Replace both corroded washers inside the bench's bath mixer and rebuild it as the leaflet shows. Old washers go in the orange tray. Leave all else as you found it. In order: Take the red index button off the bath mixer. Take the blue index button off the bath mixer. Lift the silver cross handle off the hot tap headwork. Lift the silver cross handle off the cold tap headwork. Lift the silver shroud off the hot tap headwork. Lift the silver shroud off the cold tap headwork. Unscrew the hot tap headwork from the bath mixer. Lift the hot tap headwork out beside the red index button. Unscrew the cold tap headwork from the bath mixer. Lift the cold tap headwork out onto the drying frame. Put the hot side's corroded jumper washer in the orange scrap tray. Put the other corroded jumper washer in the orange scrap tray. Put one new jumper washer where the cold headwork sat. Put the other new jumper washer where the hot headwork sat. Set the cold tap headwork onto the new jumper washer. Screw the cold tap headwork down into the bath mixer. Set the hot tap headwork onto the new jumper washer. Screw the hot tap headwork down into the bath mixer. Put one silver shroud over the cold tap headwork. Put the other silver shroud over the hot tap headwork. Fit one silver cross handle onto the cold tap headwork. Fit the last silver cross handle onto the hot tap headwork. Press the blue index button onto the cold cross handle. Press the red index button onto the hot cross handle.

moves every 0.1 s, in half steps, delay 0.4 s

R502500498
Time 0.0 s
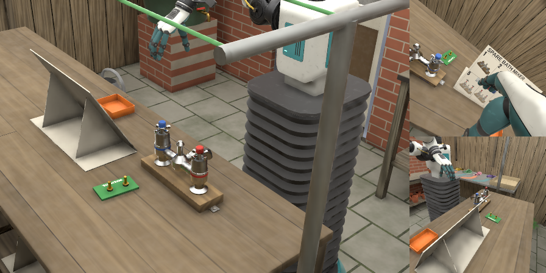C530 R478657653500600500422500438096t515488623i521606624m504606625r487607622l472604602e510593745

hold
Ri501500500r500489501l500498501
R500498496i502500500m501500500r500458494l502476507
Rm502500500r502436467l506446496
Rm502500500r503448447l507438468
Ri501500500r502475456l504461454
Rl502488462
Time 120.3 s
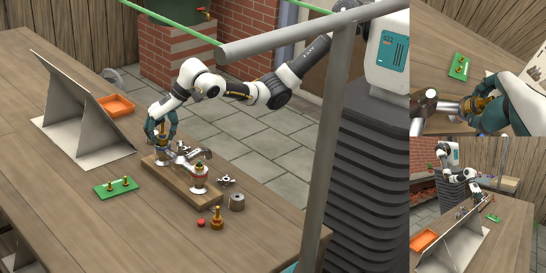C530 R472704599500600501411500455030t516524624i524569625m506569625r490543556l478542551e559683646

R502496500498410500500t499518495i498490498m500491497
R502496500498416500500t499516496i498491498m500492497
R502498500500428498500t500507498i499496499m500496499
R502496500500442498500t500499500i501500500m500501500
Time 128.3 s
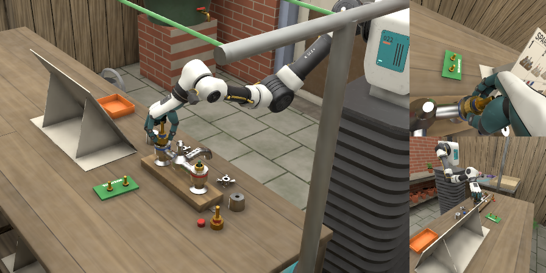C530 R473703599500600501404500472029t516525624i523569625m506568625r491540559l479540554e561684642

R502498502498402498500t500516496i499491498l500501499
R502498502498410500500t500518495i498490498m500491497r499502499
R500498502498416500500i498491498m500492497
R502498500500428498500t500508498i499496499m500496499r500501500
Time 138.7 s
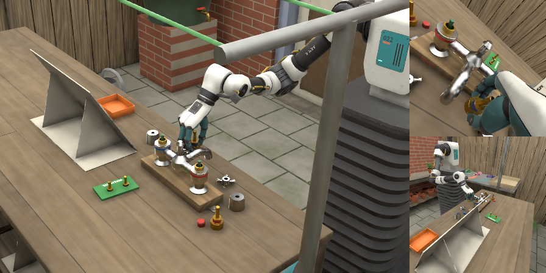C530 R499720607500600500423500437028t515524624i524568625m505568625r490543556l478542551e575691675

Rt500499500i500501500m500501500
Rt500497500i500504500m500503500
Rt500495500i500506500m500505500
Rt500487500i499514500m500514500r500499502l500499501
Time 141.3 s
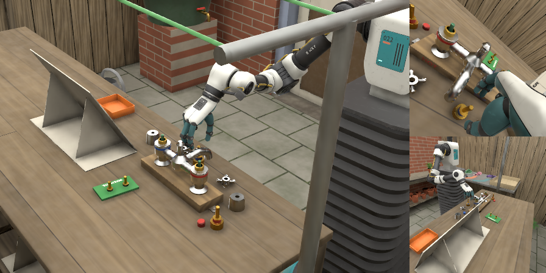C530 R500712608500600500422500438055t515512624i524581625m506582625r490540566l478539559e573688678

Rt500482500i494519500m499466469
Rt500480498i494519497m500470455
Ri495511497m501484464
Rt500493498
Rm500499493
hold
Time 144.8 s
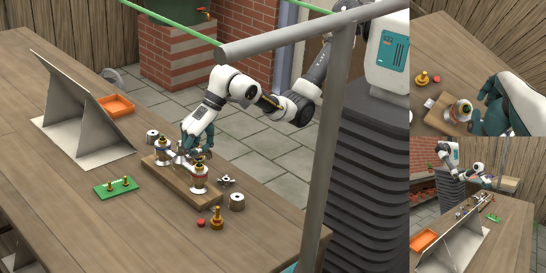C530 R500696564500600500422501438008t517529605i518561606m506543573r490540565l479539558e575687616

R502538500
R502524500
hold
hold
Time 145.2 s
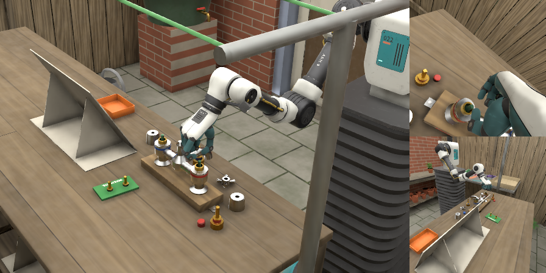C530 R500701564500600500422500438010t517529606i518565607m506543574r490540566l479539560e577689618

Rt500505500i501495500
R502498498
hold
Rt500502500i500495500
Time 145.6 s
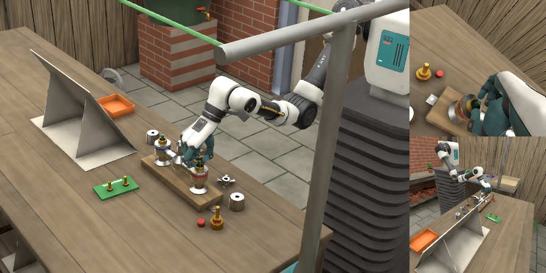C530 R500706564500600500422500438010t517529606i518565607m506543574r490540566l479539560e578690619

Rt500501500i500495500
Rt500501500i500495500
Rt500503500i501495500
Ri500499500
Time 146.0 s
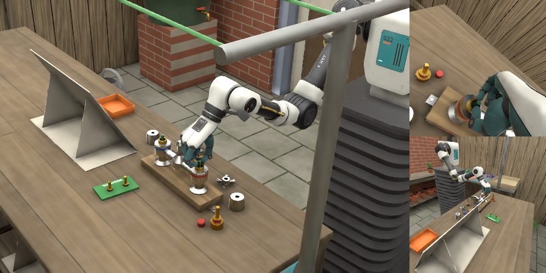C530 R500706564500600500421500438003t518534607i518560608m506543574r490540566l479539560e578690619

Rt500500499i500498499
Rt501502497i501496497m501501498r500500498l500500498
Rt501503497m501500497r500500497l501500497
Rt501505498i501495498m500500497
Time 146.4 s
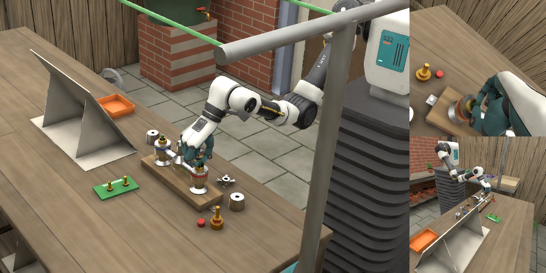C530 R500705564500600500421500438000t517535607i519556609m506543574r490540566l479539560e578690619

Rm500500497r500500497l501501497
Rt500504499m500500497r500500497
Rm500500497l500500498
R504496500m500500497r500500497l500500498
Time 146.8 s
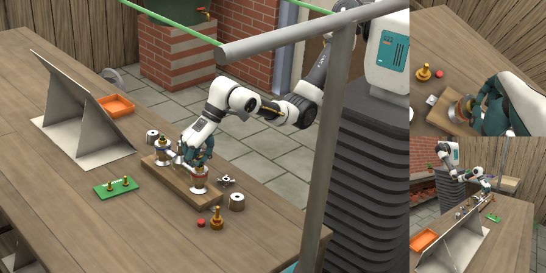C530 R500706564500600500422500438000t518535606i519555607m507543571r490540563l479539557e578690619

R504480500
R502462502i501495497m500500497r500501497l500501498
R498444514
R496438532
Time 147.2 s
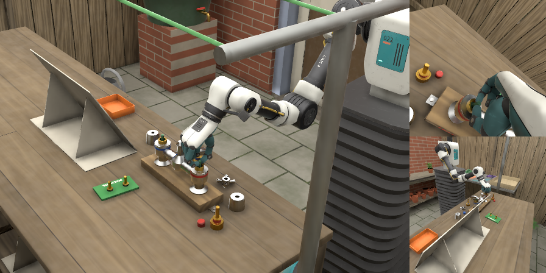C530 R500705564500600500421500438000t518535606i519555608m506543567r490540560l479540554e578690619

R489438555t501505498m500501498r499501498l500501498
R487450573
R484476585
R483502589m500501499r500502499
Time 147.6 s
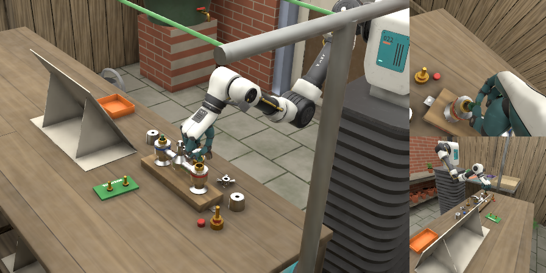C530 R499694568500600500422500438000t518535606i519555608m506543564r490541558l479541552e574688620

R486530581
R488546569
R492546553
R493536539
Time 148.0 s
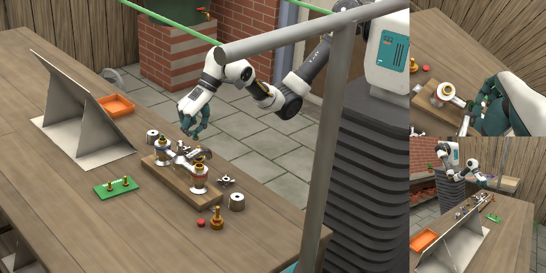C530 R496690584500600500422500438000t518535606i519555608m506545563r490542556l478541551e566688637

R498518520
R501506508
hold
hold
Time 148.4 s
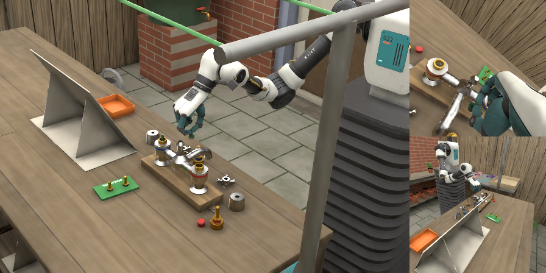C530 R493699596500600500422500438000t518535606i519555608m506545562r490543556l478541551e566689655

hold
B501495498
B502485495
B502474492
B503465489
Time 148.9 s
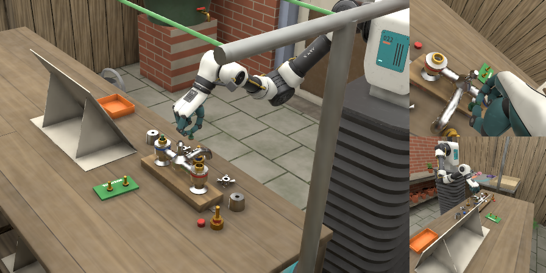C530 R493700597500600500422500438000t518535606i519555608m506545562r490543556l478541551e566689657

B504457486
R500500500 B504452484
B504450484
B505450484
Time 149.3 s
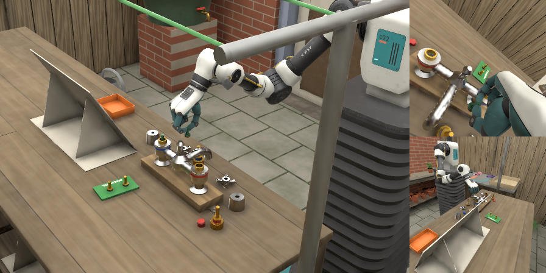C530 R487700604500600500420500439000t518535606i519555608m506545562r490543556l478541551e560689665

B504453485
B504458486
B503464488
B503474492
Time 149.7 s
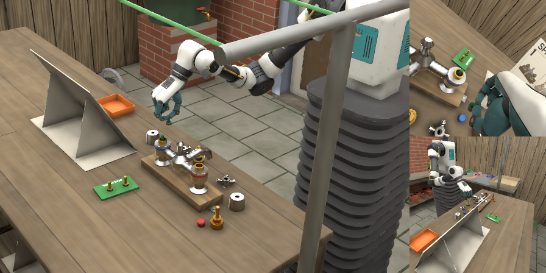C530 R469700628500600500417500444000t518535606i519555608m506545562r490543556l478541551e546689683

B501485495
hold
hold
hold
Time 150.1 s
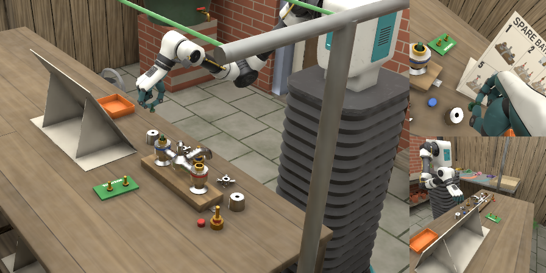C530 R458700643500600500416500446000t518535606i519555608m506545562r490543556l478541551e537689696

hold
hold
hold
hold
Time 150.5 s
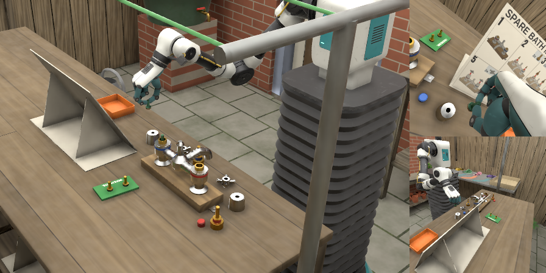C530 R457700645500600500415500447000t518535606i519555608m506545562r490543556l478541551e536689697

R492502513500502500500
R478508532500506500500
R464514552500510500500
R456516565500512500500
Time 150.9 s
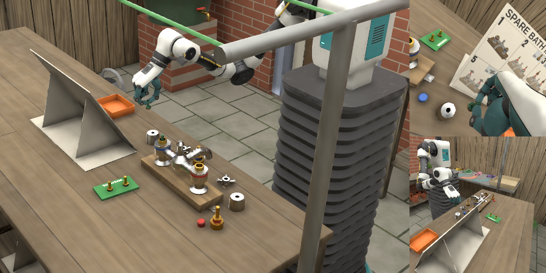C530 R457700646500600500415500447000t518535606i519555608m506545562r490543556l478541551e536689697

R449518576500512502500
R446520580500514502500
R444522582500516500500
R444520582500514500500
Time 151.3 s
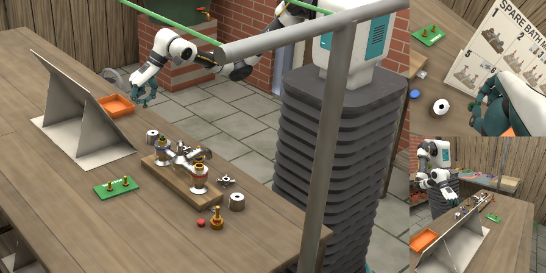C530 R451702653501600500413501451000t518535606i519555608m506545562r490543556l478541551e534685706

R442520582500514502500
R444520582500514502500
R444520580500514502500
R444520582502516502500
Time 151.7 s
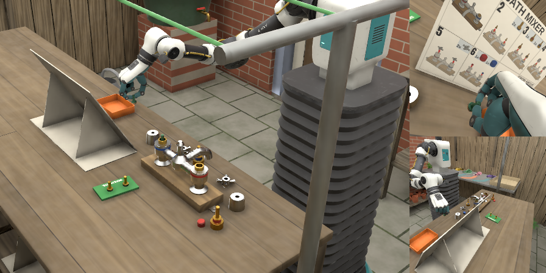C530 R439707670501600500408501460000t518535606i519555608m506545562r490543556l478541551e531678715

R449520574502514500500
R454518567502512500500
R466512550500510502500
R476508535
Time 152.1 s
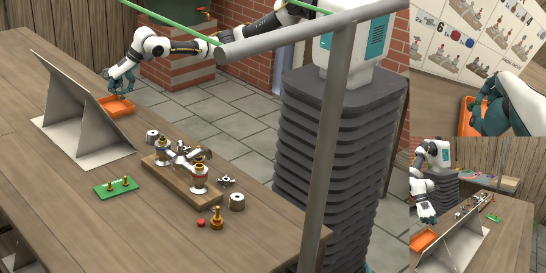C530 R427711688500600499405500470000t518535606i519555608m506545562r490543556l478541551e526673716

R488504519502504502500
hold
hold
hold
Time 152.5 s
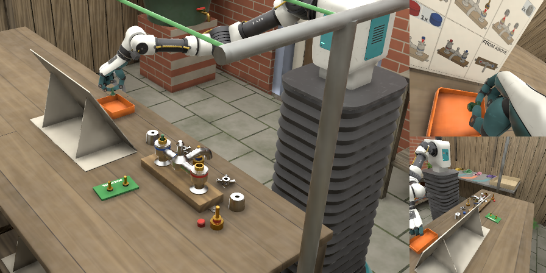C530 R418715701500600499403500478000t518535606i519555608m506545562r490543556l478541551e521668711

R502514498
R502532498
R502546498
R502550498
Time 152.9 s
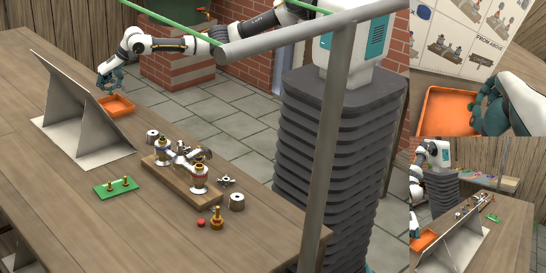C530 R417716703500600500402500479000t518535606i519555608m506545562r490543556l478541551e521668710

R502546498
R502534498t501503499i500496498
R502514500t500501500i500499500
Rt500499500i500501500
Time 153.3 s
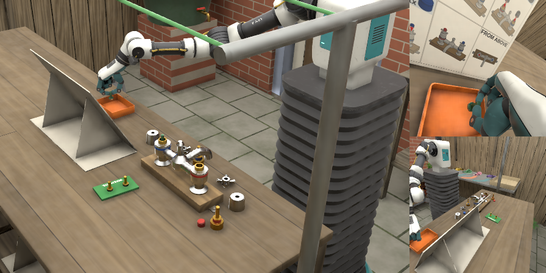C530 R417723703500600500402500479000t518535606i519555608m506545562r490543556l478541551e520670706

Rt500497501i500503500
Rt500495501i500505500
Ri500504500
Rt500499499i500505500m500499503r500499502l500499501
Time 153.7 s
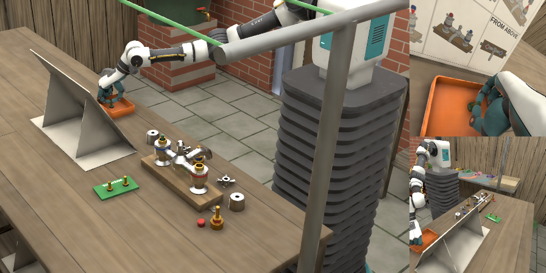C530 R417729703500600500402500479001t518535607i519555608m506545562r490543556l478541551e519670704

Ri499503500m500499506r500496503l500498505
Rr500499505
Rm500500506r500499504
R504498498m500500506r500502505
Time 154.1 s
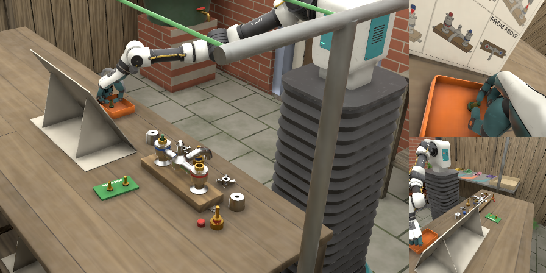C530 R417729703500600500402500479007t518530607i519560608m506545562r490543556l478541551e519670704

Rr500499505l501500502
hold
R502496500m500500502r500499503
Rl500500502
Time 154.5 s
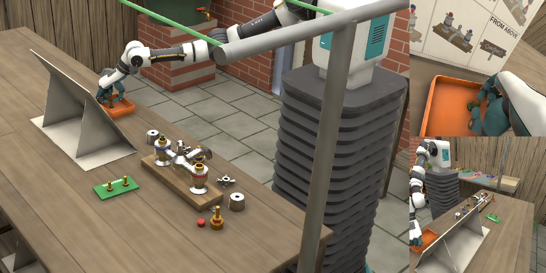C530 R417729703500600500402500479007t518531606i518562608m506544570r490541561l478539556e520670704

R502484498t500498500i500502499
R502458496l500500502
R513444479500496500500
R528452451500492500500
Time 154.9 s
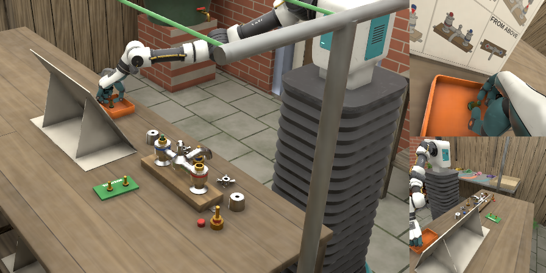C530 R417729703500600500402500479007t518531606i518563608m506544574r490540566l479539557e520670705

R543466425500488500500t500499500
R551472409500486498500
R554474402500484498500
R552476399500484500500
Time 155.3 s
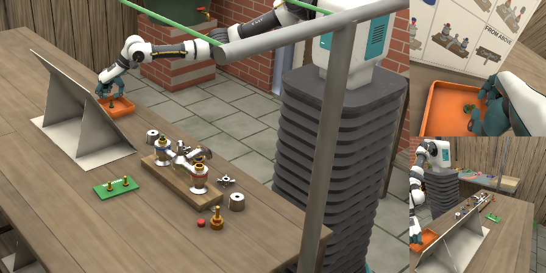C530 R418721700500600500403500477010t518530606i518564607m506544574r490540566l478539559e523672710

R552476399498484500500
R554476400498486498500
R554474402500486498500
R554474400500484500500
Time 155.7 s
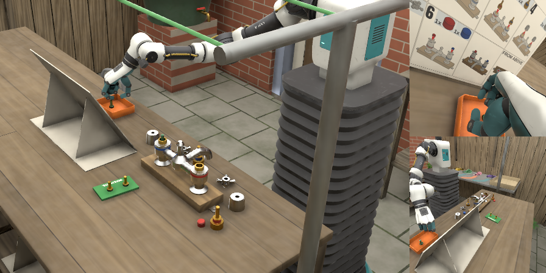C530 R428715681500600501406500467010t518529606i518565607m506544574r490540566l478539560e529678711

R552476399500484500500
R552476399500484500500
R552476401500484498500
R554476402500486498500
